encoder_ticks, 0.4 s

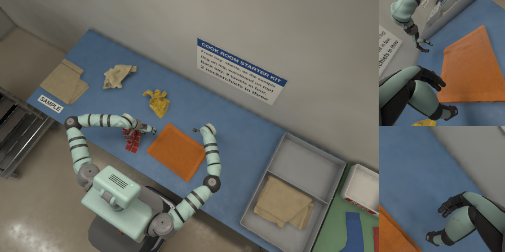R joints 89 41 -74 62 102 -85 66, 646 -155 95, -32 -1 -95, 95 0 -32, 42, tips 13 12 105, 18 67 105, 3 67 105. L joints 72 75 -60 120 103 -60 21, 466 157 141, 0 0 -100, -54 84 0, 43, tips 13 -12 104, 18 -67 105, 3 -68 105. Torso joints 221. Base. Camera 162 -356 1707, 28 20 -94, 52 -85 -2
3063,2513,1204,2753,3210,1076,2804,42,13,12,105,18,67,105,3,67,105,2868,2905,1366,3416,3222,1370,2282,43,13,-12,104,18,-67,105,3,-68,105,221,0,0,2048

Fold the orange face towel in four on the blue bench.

3043,2506,1245,2832,3183,1140,2691,43,13,11,105,18,67,105,3,67,105,2850,2905,1371,3417,3252,1376,2209,44,13,-11,104,18,-67,105,3,-68,105,221,0,0,2048
